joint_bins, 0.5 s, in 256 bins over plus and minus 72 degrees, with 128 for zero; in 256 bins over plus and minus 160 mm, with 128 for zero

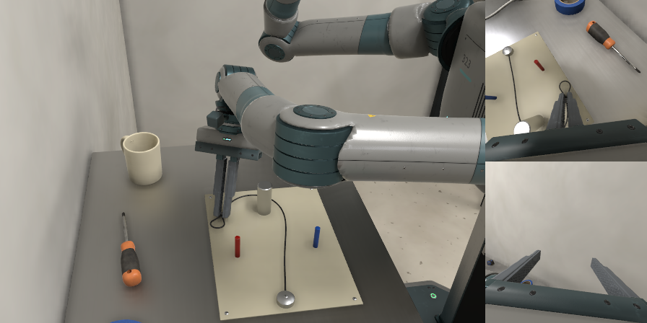R joints 64 38 -9 135 -124 86 39, 606 -217 460, 88 48 -7, 46 -88 -14, 128. L joints 94 -1 -103 85 -97 100 152, 607 -20 24, 17 40 -90, 92 -39 0, 7. Torso joints 639. Camera 679 759 727, -12 -80 -59, -99 14 1

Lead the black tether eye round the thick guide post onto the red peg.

128 128 128 128 128 128 128 255 143 114 98 118 153 133 141 0 128
